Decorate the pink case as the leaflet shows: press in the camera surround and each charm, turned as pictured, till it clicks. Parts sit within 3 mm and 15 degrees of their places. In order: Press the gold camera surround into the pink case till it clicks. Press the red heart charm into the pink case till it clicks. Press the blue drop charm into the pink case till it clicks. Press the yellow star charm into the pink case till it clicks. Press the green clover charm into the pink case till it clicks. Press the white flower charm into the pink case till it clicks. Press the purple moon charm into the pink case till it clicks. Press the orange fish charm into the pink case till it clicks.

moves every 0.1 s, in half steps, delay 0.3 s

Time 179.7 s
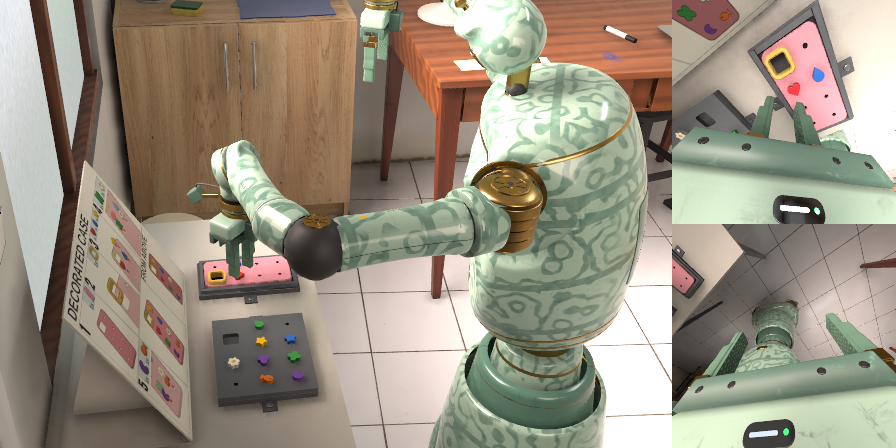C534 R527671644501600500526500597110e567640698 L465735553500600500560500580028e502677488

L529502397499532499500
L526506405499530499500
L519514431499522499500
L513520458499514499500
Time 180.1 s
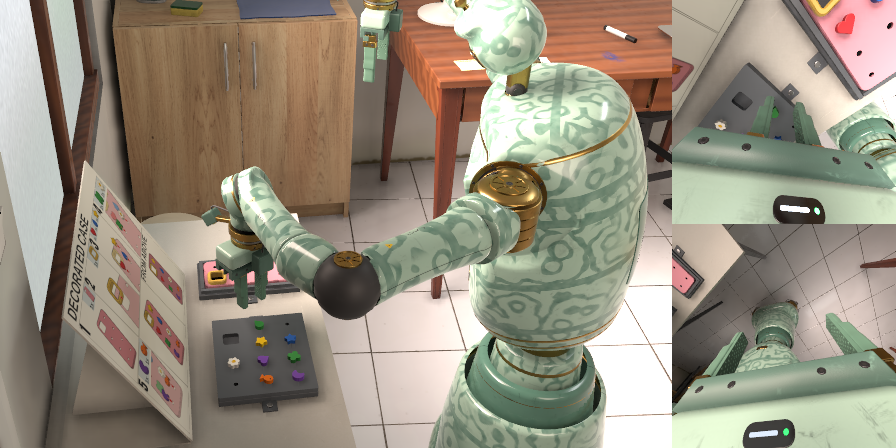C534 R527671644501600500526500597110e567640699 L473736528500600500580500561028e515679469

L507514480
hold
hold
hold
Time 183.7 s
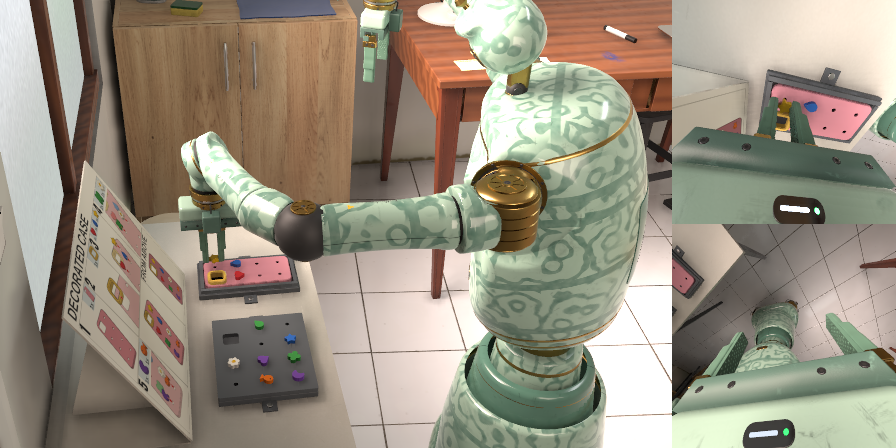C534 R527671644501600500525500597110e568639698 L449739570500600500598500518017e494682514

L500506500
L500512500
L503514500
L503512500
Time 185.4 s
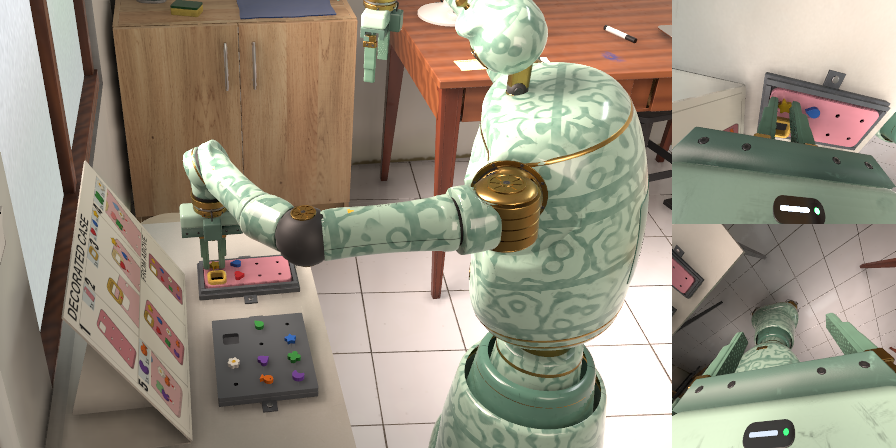C534 R527671644501600500526500597110e567640699 L450742570500600500598500518017e494684514

hold
L501500499500500500510
hold
hold
L500498500
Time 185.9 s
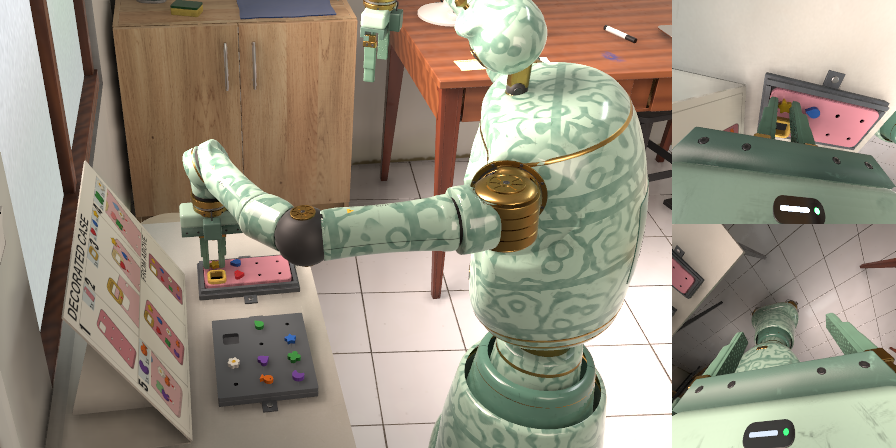C534 R527671644501600500526500597110e568639698 L450742570500600500598500518017e494684514

L500496500
L500486500
L503476497500498500500
L509472487500484500500
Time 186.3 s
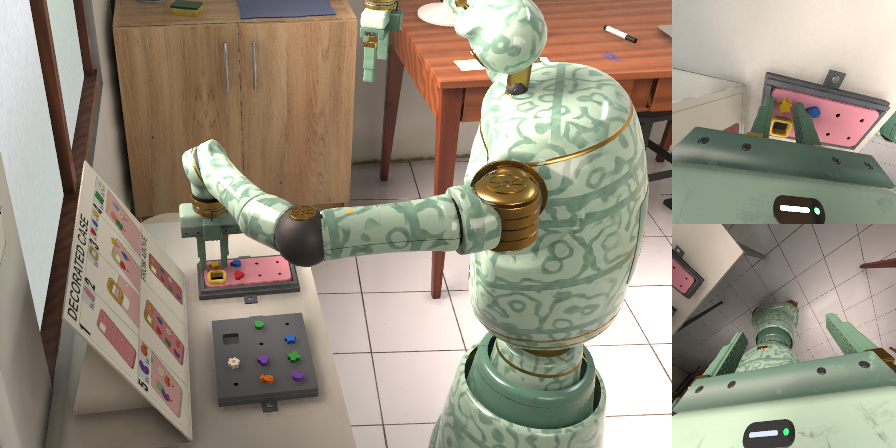C534 R527671644501600500526500597110e567639698 L449742570500600500598500518027e494684514

L517474475500470500500
L524482465500464500500
L526492462500464500500
L528496460500464500500
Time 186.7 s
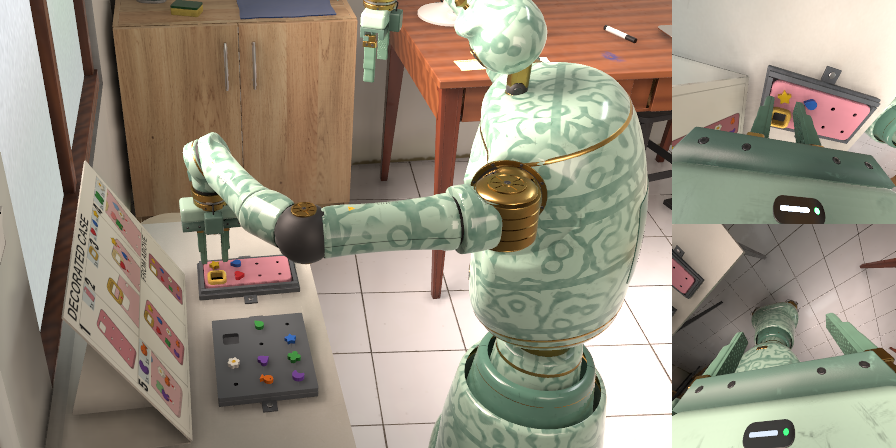C534 R527671644501600500526500597110e568639698 L451737568500600500596500529027e495681510

L528498460501464499500
L526498459501464499500
L526500459499464499500
L526500459499464499500
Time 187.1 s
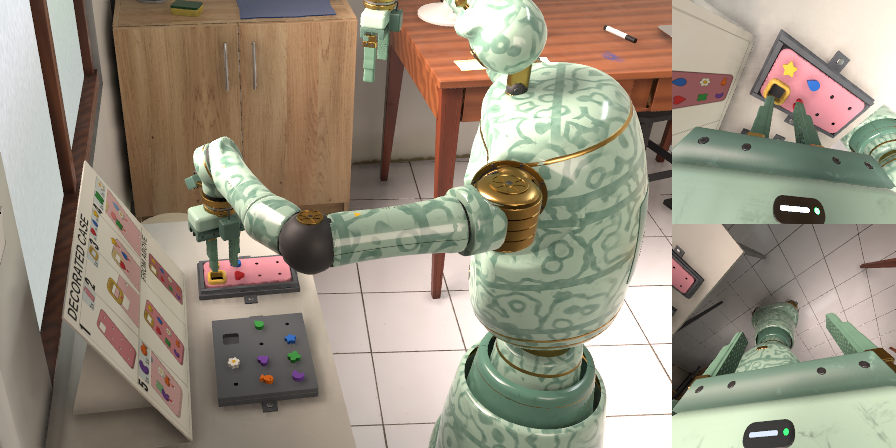C534 R527671644501600500526500597110e568639699 L457736559499600501584500554027e497678499

L526498459500464500500
L526500459501464499500
L528500460501464499500
L528500460499464499500
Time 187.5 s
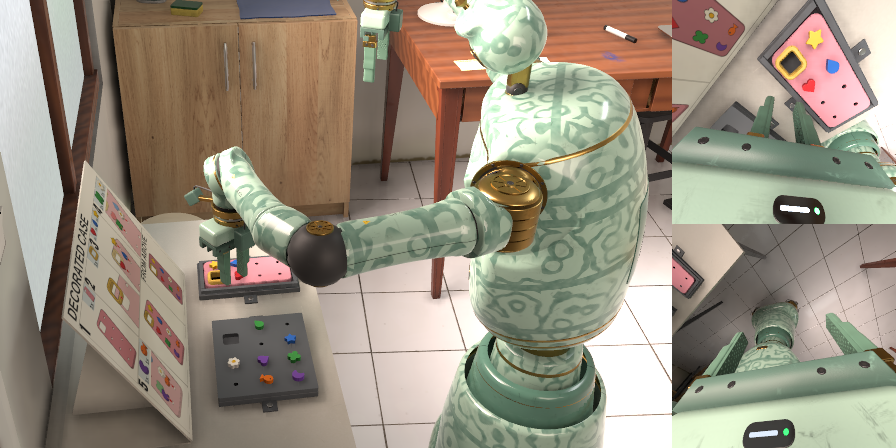C534 R527671644501600500526500597110e568639699 L463736550499600500566501575027e501676489

L526498459499464499500
L525498461500464500500
L528500460500464500500
L528500460501466499500
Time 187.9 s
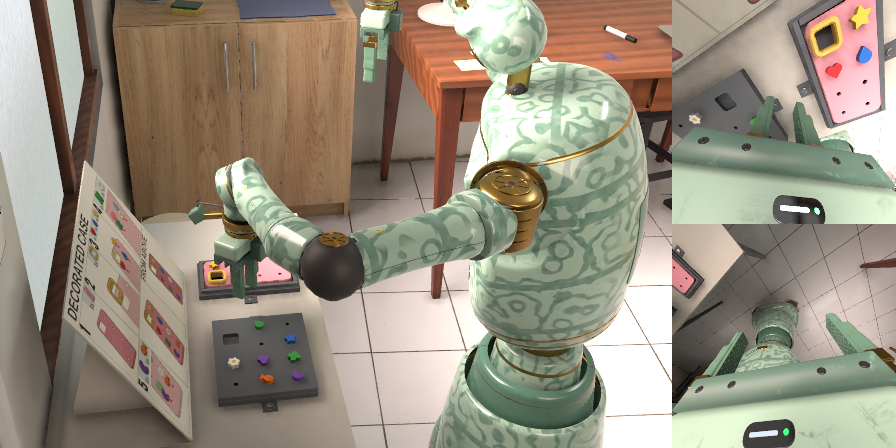C534 R527671644501600500526500597110e568639699 L469736541499600500540500592027e506675481

L526498459501464499500
L526500459499464499500
L528500460499464499500
L526498462500464500500
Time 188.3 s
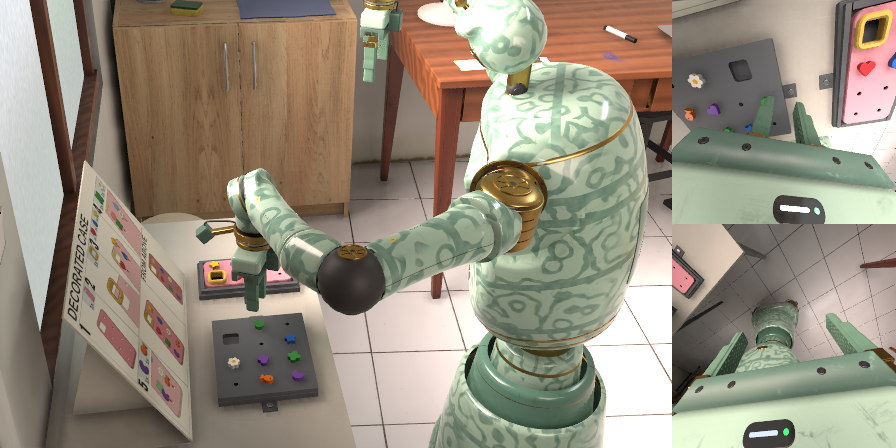C534 R527671644501600500526500597110e568639699 L474736533499600501517499599027e513674472

L526498459500464500500
L526500459500466500500
L526500459500466500500
L525500461499464499500
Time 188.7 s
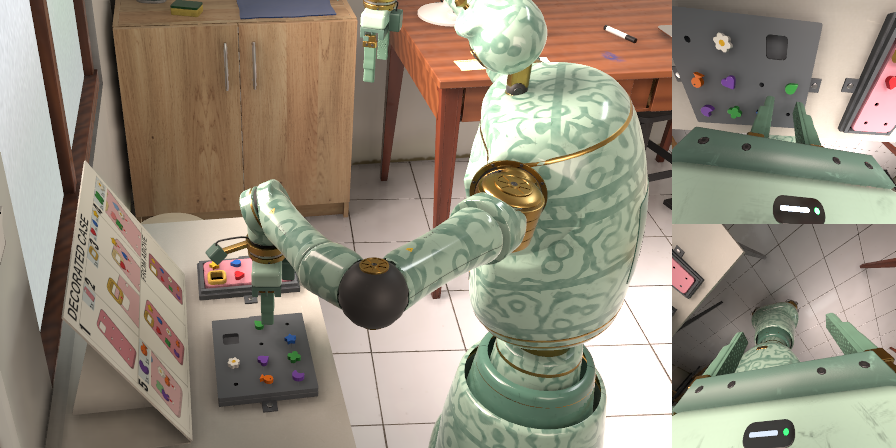C534 R527671644501600500526500597110e568639699 L480736525499600500489500599027e520674465

L526500462500464497500
L528502460501464499500
L528506460500464500500
L521512468500470500500
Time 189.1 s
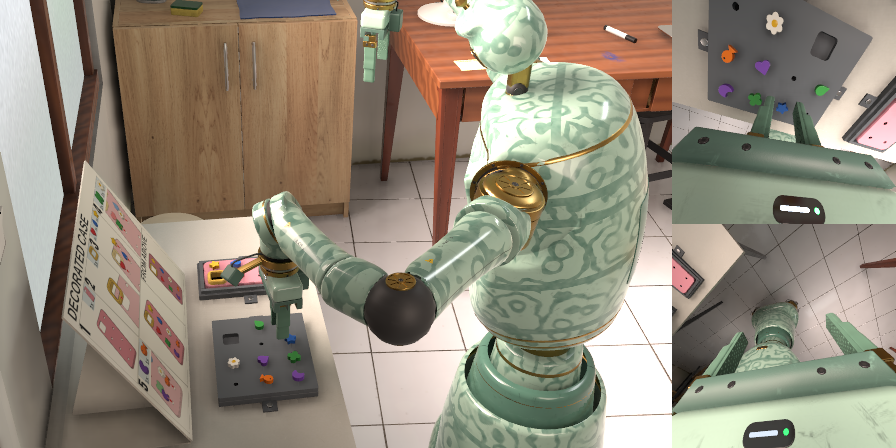C534 R527671644501600500526500597110e568639699 L485736516500600500463500593027e529675458

L516518477500478500500
L509512487500488500500
hold
hold
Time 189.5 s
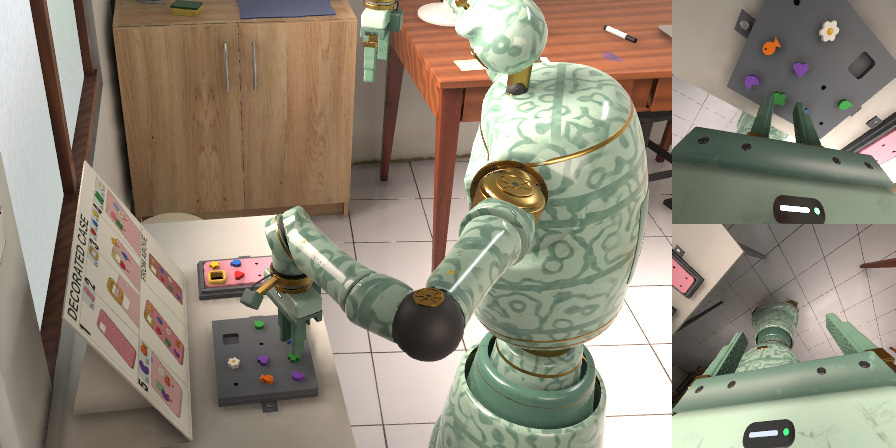C534 R527671644501600500526500597110e568639699 L490739509499600501443499582027e536677454

L500500500
hold
L500508500499500499500
L500514503
L500516503
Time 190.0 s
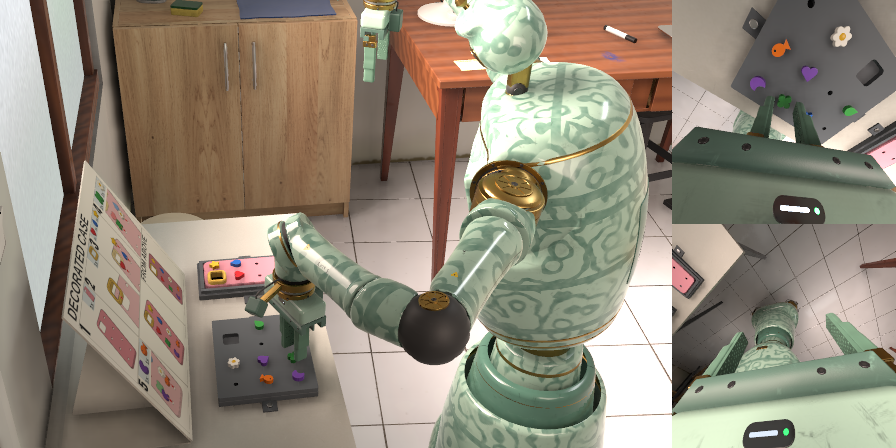C534 R527671644501600500526500597110e568639698 L490739509500600500442499582027e537677454

L500514500
L501508499
hold
hold
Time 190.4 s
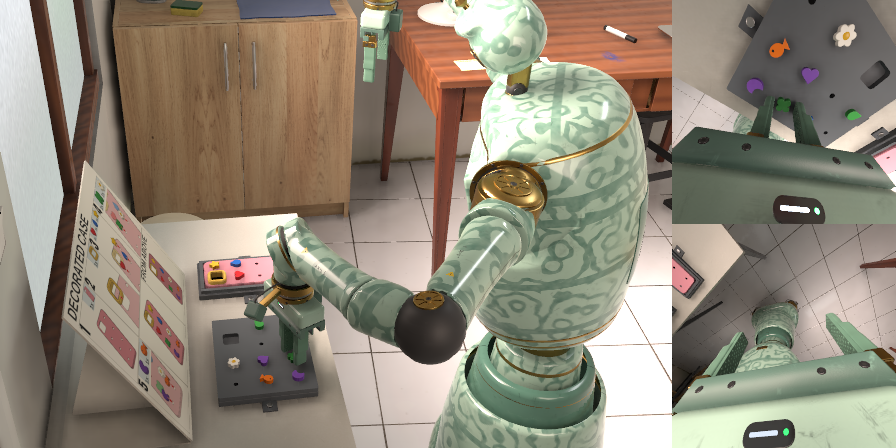C534 R527671644501600500526500597110e567639698 L490743509500600500442500582027e536678454

L501498501500500500472
hold
hold
hold
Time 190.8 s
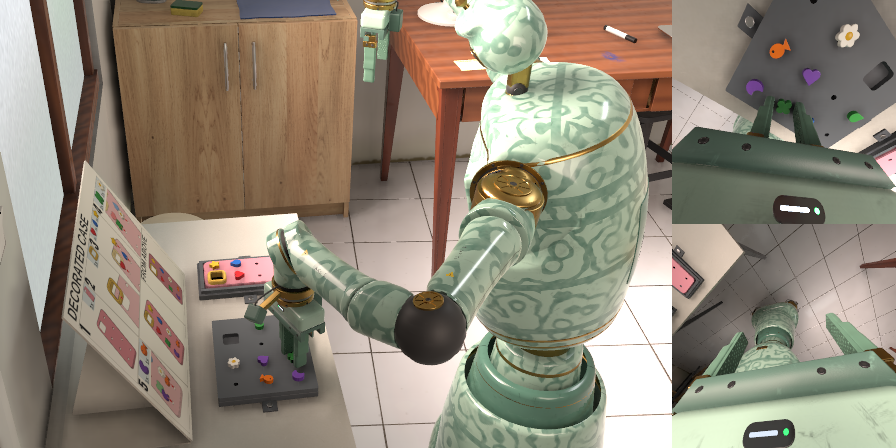C534 R527671644501600500526500597110e567639698 L490743509500600500442500582017e536678454

L500498500
L500488500
L500474503
L495466523500506500500
L485466546500514500500
L477478571499518499500e435476539
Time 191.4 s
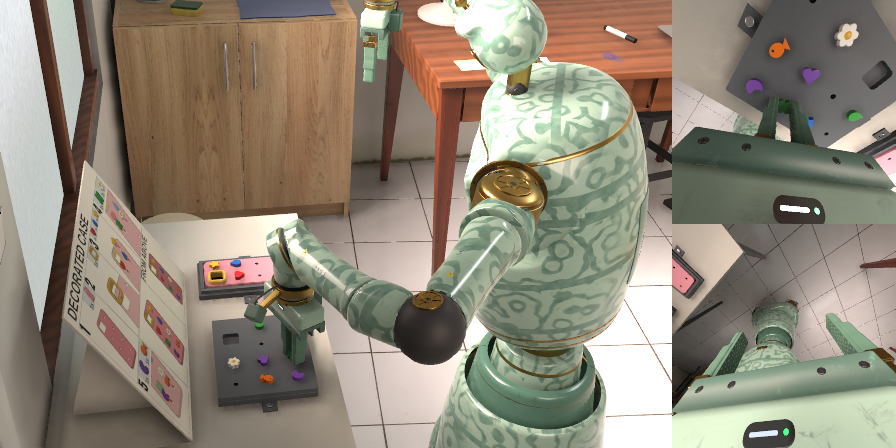C534 R527671644501600500526500597110e567639698 L490741509500600500442500582017e536677454

L473490583500518500500
L472496591500518500500
L474500592501520501500
L472500591501520501500
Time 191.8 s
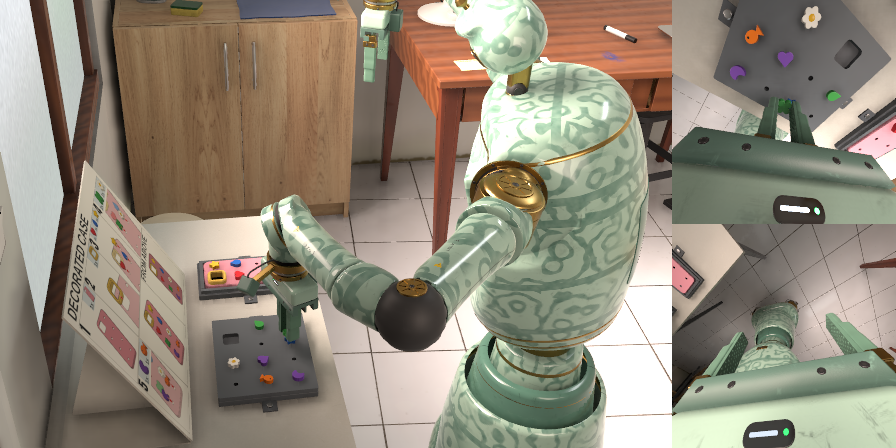C534 R527671644501600500526500597110e567640698 L486736520500600499451501587017e523673462

L472500591501518501500
L471500592501520501500
L472500591501520501500
L473504586503518500500
